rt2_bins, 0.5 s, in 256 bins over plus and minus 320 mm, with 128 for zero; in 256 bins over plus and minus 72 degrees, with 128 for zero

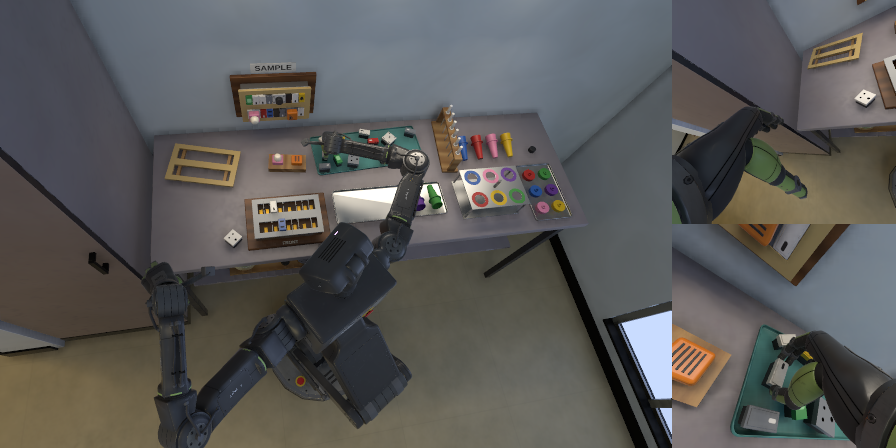R 539 -384 44, -1 -1 -100, 77 -64 0, 39, tips 15 20 124, 24 74 125, 6 74 125, -10 40 63, -21 40 57. L 303 357 305, 0 0 -100, -100 0 0, 96, tips 15 12 123, 21 -106 124, 4 -106 125, -13 -107 122, -28 -104 102. Base. Camera -131 301 1377, 26 -35 -90, -63 -77 11

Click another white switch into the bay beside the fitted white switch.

0 127 133 157 128 128 141 190 128 129 128 128 127 128 128 127 128 128 128 126 128 128 127 128 128 128 128 128 128 0 128 128 128 128 128 128 128 128 128 128 128 128 128 128 128 128 128 128
